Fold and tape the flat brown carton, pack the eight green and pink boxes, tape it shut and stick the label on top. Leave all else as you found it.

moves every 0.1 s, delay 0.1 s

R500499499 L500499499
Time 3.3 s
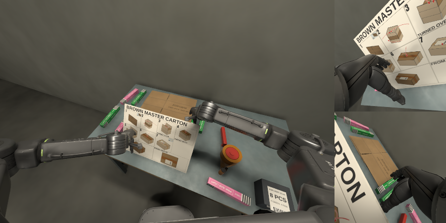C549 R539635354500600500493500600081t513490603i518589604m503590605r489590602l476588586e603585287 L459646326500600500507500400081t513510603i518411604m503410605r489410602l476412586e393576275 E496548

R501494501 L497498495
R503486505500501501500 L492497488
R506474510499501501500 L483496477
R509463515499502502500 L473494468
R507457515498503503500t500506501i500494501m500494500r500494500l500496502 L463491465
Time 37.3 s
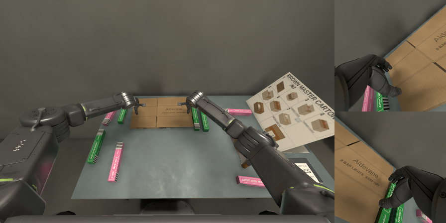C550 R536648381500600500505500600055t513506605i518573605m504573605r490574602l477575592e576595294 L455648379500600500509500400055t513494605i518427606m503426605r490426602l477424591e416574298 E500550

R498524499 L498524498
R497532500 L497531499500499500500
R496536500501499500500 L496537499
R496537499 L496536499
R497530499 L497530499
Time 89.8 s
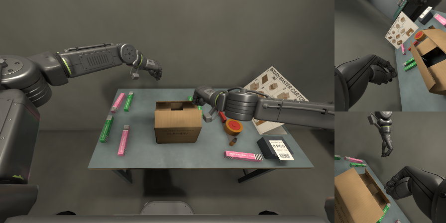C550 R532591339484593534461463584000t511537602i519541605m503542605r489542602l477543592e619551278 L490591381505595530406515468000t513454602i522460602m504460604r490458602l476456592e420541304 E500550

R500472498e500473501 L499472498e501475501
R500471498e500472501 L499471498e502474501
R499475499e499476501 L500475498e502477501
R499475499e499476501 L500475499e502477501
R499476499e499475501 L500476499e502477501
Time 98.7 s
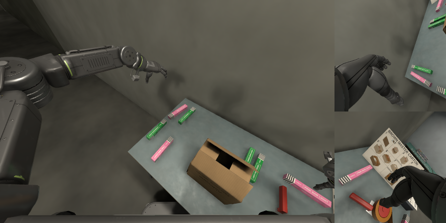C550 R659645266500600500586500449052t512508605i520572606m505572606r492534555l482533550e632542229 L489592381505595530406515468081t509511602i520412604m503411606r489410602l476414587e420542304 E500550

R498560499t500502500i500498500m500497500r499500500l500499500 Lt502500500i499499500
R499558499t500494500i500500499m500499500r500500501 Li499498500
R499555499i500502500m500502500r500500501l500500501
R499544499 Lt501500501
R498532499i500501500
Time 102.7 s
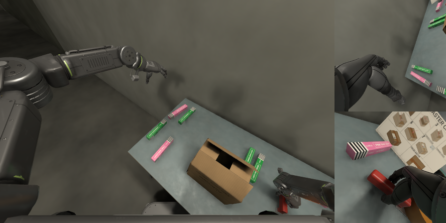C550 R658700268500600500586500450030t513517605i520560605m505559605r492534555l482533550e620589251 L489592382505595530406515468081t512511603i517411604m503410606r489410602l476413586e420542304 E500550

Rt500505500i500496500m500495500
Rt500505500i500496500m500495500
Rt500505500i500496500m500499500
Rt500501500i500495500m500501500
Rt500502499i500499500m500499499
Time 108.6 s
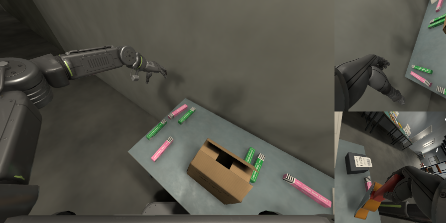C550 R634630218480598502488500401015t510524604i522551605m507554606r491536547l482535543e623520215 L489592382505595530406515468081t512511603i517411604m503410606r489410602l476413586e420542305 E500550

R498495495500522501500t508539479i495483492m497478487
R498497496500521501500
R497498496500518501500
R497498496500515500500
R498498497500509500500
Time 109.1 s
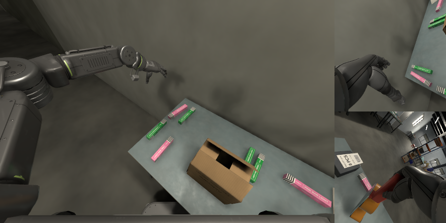C550 R634628217482598509457500410016t514524605i516552605m506552605r492536547l482535543e622520212 L489592382505595530406515468081t512511603i517411604m503410606r489410602l476413586e420542305 E500550

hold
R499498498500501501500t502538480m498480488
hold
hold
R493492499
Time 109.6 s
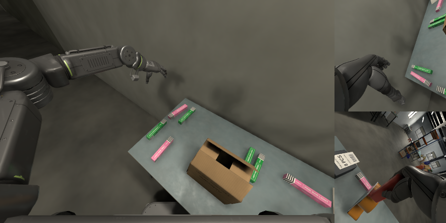C550 R633628216482598510450500414015t516524605i516553605m505552605r492536547l482535543e622521211 L489592382505595530406515468081t512511603i517411604m503410606r489410602l476413586e420542305 E500550

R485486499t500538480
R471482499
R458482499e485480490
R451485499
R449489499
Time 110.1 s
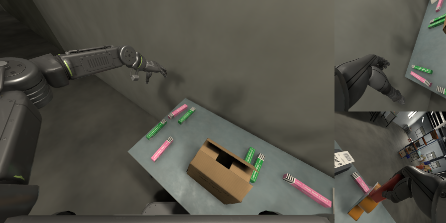C550 R625624216482598510450500413015t515524605i516553605m505552605r492536547l482535543e618515209 L489592382505595530406515468081t512511603i517411604m503410606r489410602l476413586e419542305 E500550

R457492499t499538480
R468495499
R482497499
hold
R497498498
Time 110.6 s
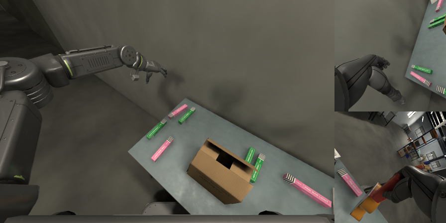C550 R609621216482598510450500413015t514524605i516553605m505552605r492536547l482535543e615509208 L489592382505595530406515468081t512511603i517411604m503410606r489410602l476413586e420542305 E500550

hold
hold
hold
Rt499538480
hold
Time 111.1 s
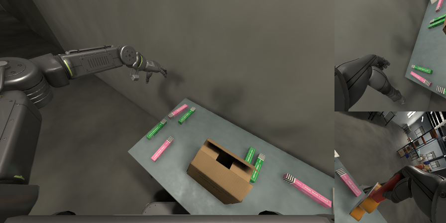C550 R609621216482598510450500413015t514524605i516553605m505552605r492536547l482535543e615509208 L489592382505595530406515468081t512511603i517411604m503410606r489410602l476413586e420542305 E500550

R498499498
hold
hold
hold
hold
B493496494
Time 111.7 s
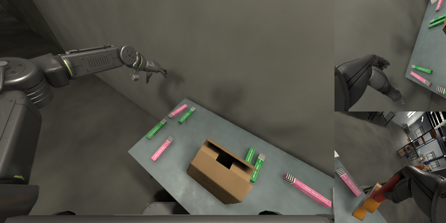C550 R608621216482598510450500413016t511524604i516552605m505552605r492536547l482535543e615509208 L489592382505595530406515468081t512511603i517411604m503410606r489410602l476413586e420542305 E500550

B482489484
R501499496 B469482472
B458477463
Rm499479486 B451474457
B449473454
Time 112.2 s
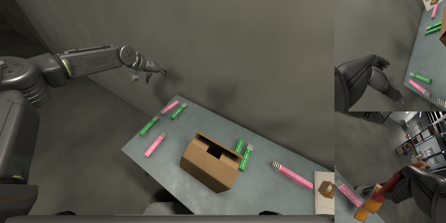C550 R609620214482598510450500413016t510524604i516552605m505553605r492536547l482535543e616509205 L490593380505595530407515468081t512511603i517411604m503410606r489410602l476413586e421541301 E500550

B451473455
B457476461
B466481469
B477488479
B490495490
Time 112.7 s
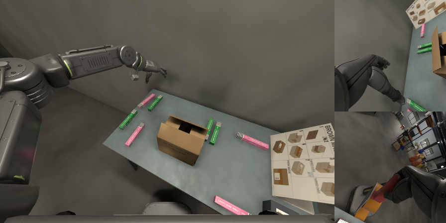C550 R607621217482598510450500413016t510524604i516552605m505553605r491536547l482535543e613509210 L488592382505595531406515468081t512511603i517411604m503410606r489410602l476413586e418543306 E500550

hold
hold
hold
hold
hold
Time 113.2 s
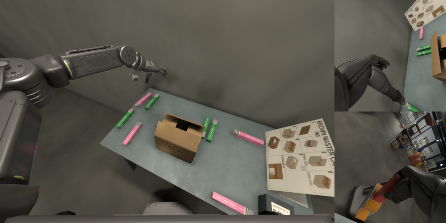C550 R608620216482598510450500413016t509524604i516552605m505553605r491536547l482535543e616509207 L489593382505595530407515468081t512511603i517411604m503410606r489410602l476413586e421542304 E500550

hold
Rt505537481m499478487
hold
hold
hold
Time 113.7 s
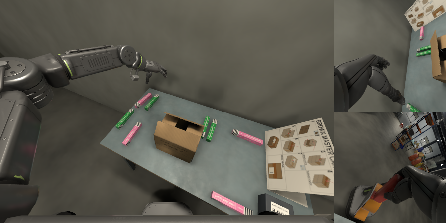C550 R608621216482598510450500413016t510524604i516552605m505553605r491536547l482535543e615509209 L489592382505595530406515468081t512511603i517411604m503410606r489410602l476413586e420542305 E500550

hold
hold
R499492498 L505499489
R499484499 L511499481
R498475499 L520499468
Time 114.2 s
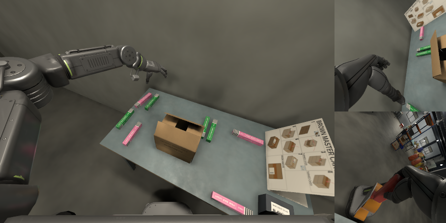C550 R608620216482598510450500413016t510524604i516552605m505553605r491536547l482535543e614509208 L490592381505595530406515468081t512511603i517411604m503410606r489410602l476413586e419542305 E500550

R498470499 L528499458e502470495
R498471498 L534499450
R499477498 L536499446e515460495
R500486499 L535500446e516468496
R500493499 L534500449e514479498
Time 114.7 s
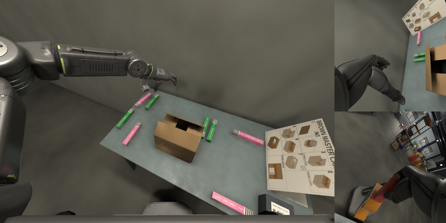C550 R608610216482598510450500413016t510524604i516552605m505553605r491536547l482535543e607501205 L502592364505595531407515468081t512511603i517411604m503410606r489410602l476413586e422529303 E500550

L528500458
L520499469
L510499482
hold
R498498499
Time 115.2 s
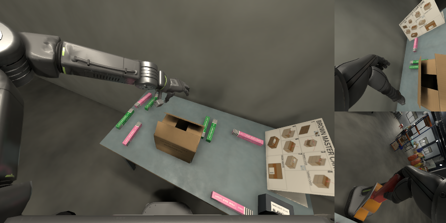C550 R608608216482598510450500413016t510524604i516552605m505553605r491536547l482535543e605500205 L514592348505595531406515468081t512511603i517411604m503410606r489410602l476413586e425524303 E500550

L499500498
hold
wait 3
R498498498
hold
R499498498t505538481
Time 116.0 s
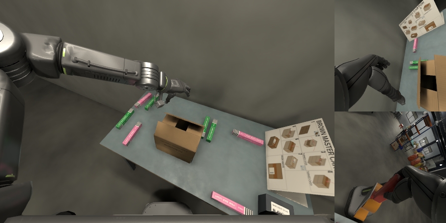C550 R608608216482598510450500413016t510524604i516552605m505553605r491536547l482535543e605500205 L514592347505595530406515468081t512511603i517411604m503410606r489410602l476413586e425524303 E500550

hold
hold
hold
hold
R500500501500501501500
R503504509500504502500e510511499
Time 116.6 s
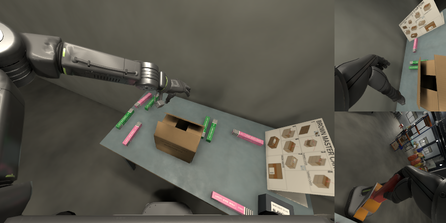C550 R608608216482598510450500413016t510524604i516552605m505553605r491536547l482535543e605500205 L514592347505595530406515468081t512511603i517411604m503410606r489410602l476413586e425524303 E500550

R507509521499508503500e520522500
R512514536499512505500e529534502
R516517554499518506500e536547506
R518518576499524508500e540559511
R516513601500532510500e541570520
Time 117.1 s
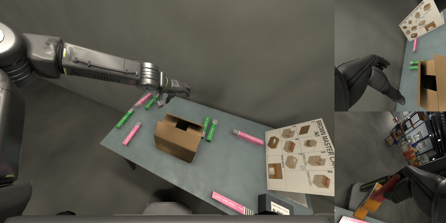C550 R613613228479597511439495421016t511524605i516552605m505553605r491536547l482535543e615511206 L514592347505595530406515468081t512511603i517411604m503410606r489410602l476413586e426524303 E500550

R511499630502540513500e538574532
R503480643504543514500e530568539
R493457644505542514500e521556541
R483434636507539514500e513540540
R476414623508534513500e508527540
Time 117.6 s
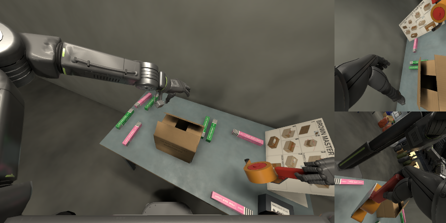C550 R616611282473593525408482466016t511524605i516552605m505553605r491536547l482535543e629540219 L514592347505595530406515468081t512511603i517411604m503410606r489410602l476413586e425524302 E500550

R471404603509528511500e505518540
R470404579509521510500
R473413556508515508500
R478430537507509506500
R485453521505505504500
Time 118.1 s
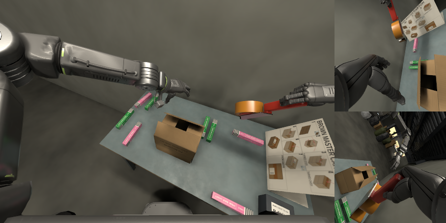C550 R606574326473586544405469501016t512524605i516552605m505552605r491536547l482535543e632548235 L514592347505595530406515468081t512511603i517411604m503410606r489410602l476413586e425524302 E500550

Rt503538480i501481492m499479488
R496490501
hold
R498498498502501501500i499484493
hold
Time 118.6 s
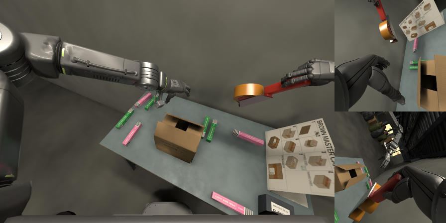C550 R602563332472583548406466504016t512524605i519552605m505553605r491536547l482535543e632548240 L514592347505595530406515468081t512511603i517411604m503410606r489410602l476413586e425524302 E500550

R498498499502500500500
R497497501i498485494
R492496507501500500500
R484495516499500501500
R474492527497500501500e495500535 Le503500501
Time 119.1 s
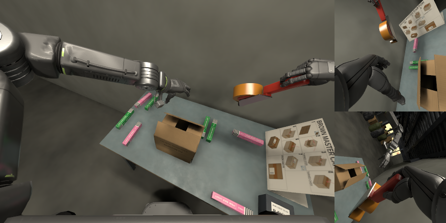C550 R602562333473583549406467504016t512524605i520552605m505553605r491536548l482535543e632549241 L514592347505595530406515468081t512511603i517411604m503410606r489410602l476413586e425524302 E500550

R463489537496500500500e491497547
R451483545495501500500e485492556
R438479549494501500500e478488565
R425473551493502500500e469479570
R413467549492502500500e459471572
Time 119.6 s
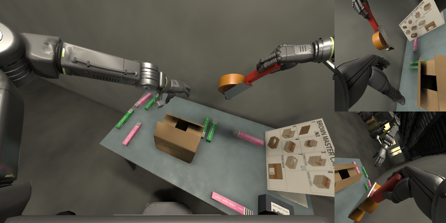C550 R585559349472587541406467507016t512524605i520552605m505553605r491536548l482535543e627547261 L514592347505595530406515468081t512511603i517411604m503410606r489410602l476413586e425524302 E500550

R402462545492503500500e449463569
R393458538491504500500e439460564
R387455529491505500500e429456558
R384454519491507501500e423456548
R385456509491508501500e419457537
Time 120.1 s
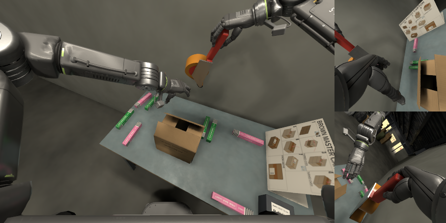C550 R544543369475593528406470516016t512524605i520552605m505553605r491536547l482535543e605531290 L514592346505595530406515468081t512511603i517411604m503410606r489410602l476413586e425524301 E500550

R389459500492508501500e418461525
R396463492493508502500t505538480e420466517
R406467487493508502500e425472508
R418473483494508502500
R433478483495507502500
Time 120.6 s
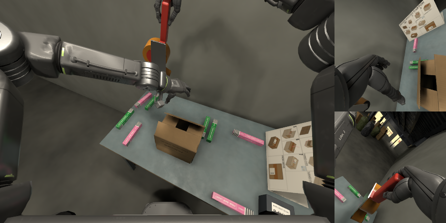C550 R497527370478596517409473530016t512524605i520552605m505553605r492536547l482535543e571514300 L514592346505595530406515468081t512511603i517411604m503410606r489410602l476413586e426524301 E500550

R448484484497506502500
R465489487498504502500
R481493491
R493496495
hold
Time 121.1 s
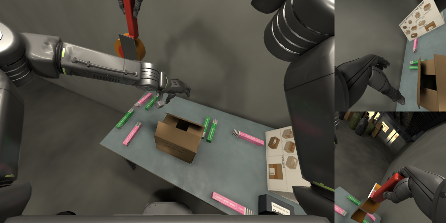C550 R475521364478597513412474539016t512524605i520552605m505553605r492536547l482535543e554509299 L514592346505595530407515468081t512511603i517411604m503410606r489410602l476413586e426524302 E500550

hold
hold
hold
hold
hold
